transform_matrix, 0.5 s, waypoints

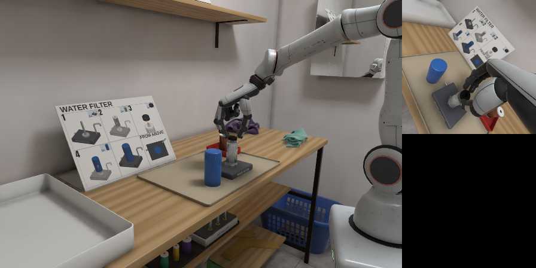R 537 -214 977, 0 -1 -100, 98 19 -1, 29, tips 22 40 177, 34 90 178, 9 91 178, -15 61 79, -31 59 72. Base. Camera 282 806 1240, 34 -91 -25, -93 -35 2
matrix: -0.189 0.982 -0.005 0.537 0.982 0.189 -0.009 -0.214 -0.008 -0.007 -1.000 0.977; gripper: 0.029; thumb: 0.022 0.040 0.177; index: 0.034 0.090 0.178; middle: 0.009 0.091 0.178; ring: -0.015 0.061 0.079; little: -0.031 0.059 0.072
base: 0.000 0.000 0.000

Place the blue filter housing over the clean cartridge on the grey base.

matrix: -0.189 0.982 -0.006 0.557 0.982 0.189 -0.009 -0.131 -0.008 -0.007 -1.000 1.002; gripper: 0.077; thumb: 0.022 0.015 0.177; index: 0.033 0.117 0.178; middle: 0.009 0.117 0.178; ring: -0.015 0.058 0.087; little: -0.030 0.055 0.081
